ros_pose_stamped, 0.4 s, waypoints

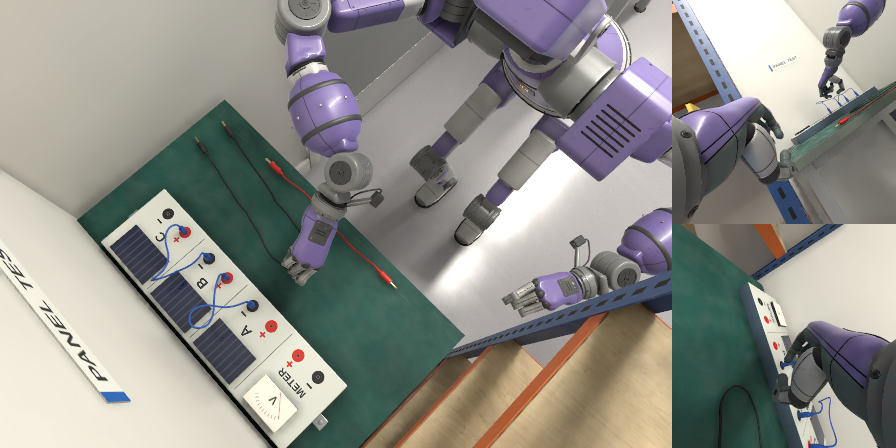R 653 -56 96, 42 -27 -87, 79 58 21, 10, tips 18 29 107, 18 65 108, 7 43 74, -10 40 66. L 406 280 42, 74 -34 -58, -52 25 -82, 11, tips 18 -29 106, 18 -66 107, 6 -43 74, -10 -40 66. Base. Camera 755 173 1123, -20 -22 -96, -72 69 -1
right_pose: {position: {x: 0.6531, y: -0.0556, z: 0.0963}, orientation: {x: 0.460, y: 0.850, z: -0.018, w: 0.257}}
right_gripper: {position: 0.0102}
right_thumb: {thumb_x: 0.0176, thumb_y: 0.0291, thumb_z: 0.1067}
right_index: {index_x: 0.0176, index_y: 0.0655, index_z: 0.1083}
right_middle: {middle_x: 0.0066, middle_y: 0.0432, middle_z: 0.0742}
right_ring: {ring_x: -0.0101, ring_y: 0.0401, ring_z: 0.0659}
left_pose: {position: {x: 0.4058, y: 0.2802, z: 0.0422}, orientation: {x: -0.476, y: 0.749, z: -0.388, w: 0.249}}
left_gripper: {position: 0.0107}
left_thumb: {thumb_x: 0.0178, thumb_y: -0.0286, thumb_z: 0.1064}
left_index: {index_x: 0.0178, index_y: -0.0655, index_z: 0.1073}
left_middle: {middle_x: 0.0064, middle_y: -0.0431, middle_z: 0.0744}
left_ring: {ring_x: -0.0100, ring_y: -0.0400, ring_z: 0.0661}
base: {forward: 0.0000, left: 0.0000, turn_left: 0.000}

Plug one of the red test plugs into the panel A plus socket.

right_pose: {position: {x: 0.6032, y: -0.0178, z: 0.0865}, orientation: {x: 0.565, y: 0.818, z: 0.063, w: 0.088}}
right_gripper: {position: 0.0100}
right_thumb: {thumb_x: 0.0177, thumb_y: 0.0289, thumb_z: 0.1067}
right_index: {index_x: 0.0176, index_y: 0.0655, index_z: 0.1082}
right_middle: {middle_x: 0.0066, middle_y: 0.0432, middle_z: 0.0743}
right_ring: {ring_x: -0.0101, ring_y: 0.0401, ring_z: 0.0660}
left_pose: {position: {x: 0.4058, y: 0.2802, z: 0.0423}, orientation: {x: -0.476, y: 0.749, z: -0.388, w: 0.249}}
left_gripper: {position: 0.0111}
left_thumb: {thumb_x: 0.0178, thumb_y: -0.0281, thumb_z: 0.1063}
left_index: {index_x: 0.0177, index_y: -0.0656, index_z: 0.1073}
left_middle: {middle_x: 0.0064, middle_y: -0.0431, middle_z: 0.0745}
left_ring: {ring_x: -0.0100, ring_y: -0.0401, ring_z: 0.0666}
base: {forward: 0.0000, left: -0.0002, turn_left: 0.000}
